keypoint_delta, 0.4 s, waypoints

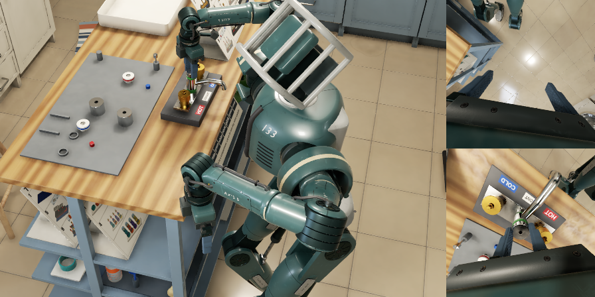R -109 1357 1713, 0 100 0, 50 0 -87, 33. L -53 1228 945, 0 100 0, 25 0 -97, 110. Base. Camera 1485, 0 71 70, 100 0 0

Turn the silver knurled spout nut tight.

R501500500474500495523500504 L500500500 B500500500
